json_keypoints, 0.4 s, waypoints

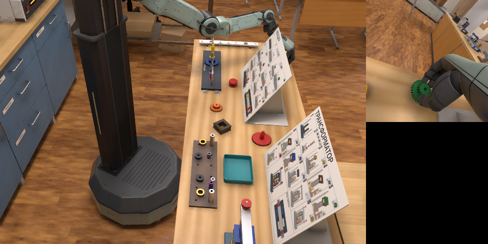R 601 572 43, 0 0 -100, 100 9 0, 30, tips 20 30 148, 31 80 150, 8 80 150, -13 48 73. Base. Camera 905 -1143 1053, -35 66 -66, 88 48 2
{"arm": {"points": [600.9, 572.7, 163.1, 575.7, 570.2, 43.2, 626.0, 574.6, 43.1], "thumb": [19.8, 30.4, 148.5], "index": [31.0, 80.4, 150.3], "middle": [7.8, 79.6, 149.7], "ring": [-13.4, 48.4, 72.7]}, "base": [0.0, 0.0, 0.000]}

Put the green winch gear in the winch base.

{"arm": {"points": [599.3, 571.9, 195.1, 581.4, 569.9, 75.2, 616.9, 573.0, 75.1], "thumb": [20.8, 44.7, 145.3], "index": [29.7, 71.0, 148.0], "middle": [7.6, 72.0, 146.6], "ring": [-13.4, 50.1, 68.8]}}
